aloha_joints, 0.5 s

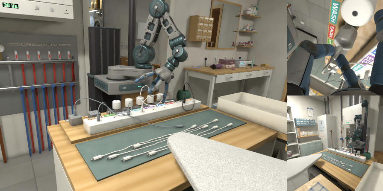R joints -45 12 10 145 29 54 42, 317 77 903, -28 -52 -81, 88 -48 0, 8, tips 0 -13 157, 98 0 155, 0 14 157, -97 0 155. Torso joints 587. Base. Camera 1180 -540 1180, -80 53 -28, 54 84 4
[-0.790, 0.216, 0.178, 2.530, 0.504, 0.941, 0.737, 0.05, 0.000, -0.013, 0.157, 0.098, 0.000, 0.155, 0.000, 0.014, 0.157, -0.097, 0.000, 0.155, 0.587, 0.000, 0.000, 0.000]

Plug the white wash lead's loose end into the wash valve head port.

[-0.796, 0.210, 0.191, 2.503, 0.503, 0.958, 0.743, 0.00, 0.000, -0.006, 0.154, 0.098, 0.000, 0.156, 0.000, 0.002, 0.151, -0.097, 0.000, 0.155, 0.587, 0.000, 0.000, 0.000]
